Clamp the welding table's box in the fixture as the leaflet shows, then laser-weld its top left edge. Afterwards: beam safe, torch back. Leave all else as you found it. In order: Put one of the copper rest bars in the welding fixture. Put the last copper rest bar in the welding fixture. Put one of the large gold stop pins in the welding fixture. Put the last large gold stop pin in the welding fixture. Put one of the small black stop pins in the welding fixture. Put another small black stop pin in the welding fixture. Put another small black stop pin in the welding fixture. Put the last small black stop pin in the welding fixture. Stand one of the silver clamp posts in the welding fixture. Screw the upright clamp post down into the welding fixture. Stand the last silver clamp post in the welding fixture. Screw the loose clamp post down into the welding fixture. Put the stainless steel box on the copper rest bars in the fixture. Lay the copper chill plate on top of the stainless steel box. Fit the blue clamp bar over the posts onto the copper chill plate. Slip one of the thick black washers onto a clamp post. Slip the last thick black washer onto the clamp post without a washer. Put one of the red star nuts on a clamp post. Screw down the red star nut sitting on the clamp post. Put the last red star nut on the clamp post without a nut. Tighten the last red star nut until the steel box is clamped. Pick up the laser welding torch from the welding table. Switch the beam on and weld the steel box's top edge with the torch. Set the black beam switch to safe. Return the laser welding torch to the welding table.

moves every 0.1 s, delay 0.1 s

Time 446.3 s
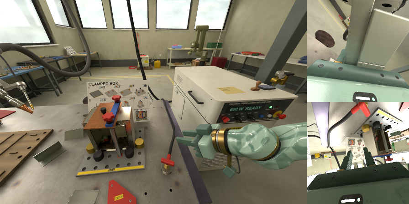C531 R525582319442556559429500429034e608509257 L351519346511502599570429493048e358551229 E509531

B479546472
B479547472
B478547472
B477548471
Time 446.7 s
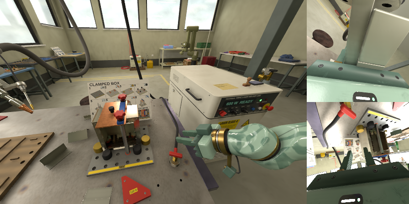C531 R525582319442556559429500429034e608509257 L351519346511502599570429493048e358551229 E509531

B477549471
B478549471
B478549470
B477549470
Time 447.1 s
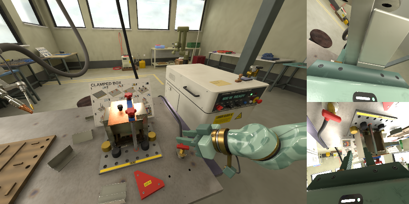C531 R525582319442556559429500429034e608509257 L351519346511502599570429493048e358551230 E509531

R502499498 L503494497 B477549471
B478548471
B478548472
B478547472
